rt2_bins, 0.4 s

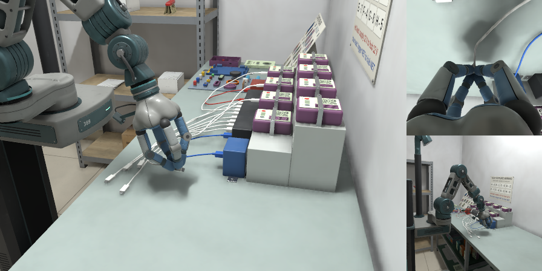R 482 -138 872, 39 -8 -92, 69 69 23, 4, tips 0 -13 157, 13 0 155, 0 9 158, -10 0 157. Base. Camera 743 -795 1276, -26 86 -44, 96 28 -1

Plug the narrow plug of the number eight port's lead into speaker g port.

0 141 164 179 141 148 137 255 128 129 127 127 128 127 128 127 128 129 128 127 128 128 128
